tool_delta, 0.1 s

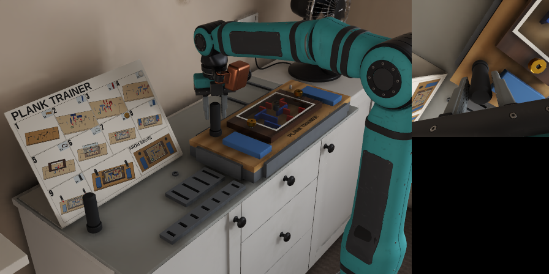R 9 660 1263, 0 100 0, 99 0 13, 38. Camera 792, -1 50 86, 100 3 0

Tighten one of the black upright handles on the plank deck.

R500500500500500501500
